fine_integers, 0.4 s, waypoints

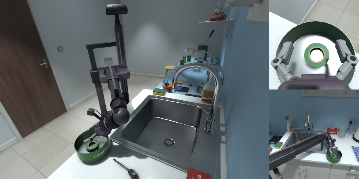R 1031 -203 86, -22 -85 -49, -97 25 0, 70. Camera 1548 -78 525, -88 20 -43, 26 96 -8
103146,-20342,8555,13343,-17210,7810,7000

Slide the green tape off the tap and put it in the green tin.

100643,-19856,13749,11653,-14914,9133,7000
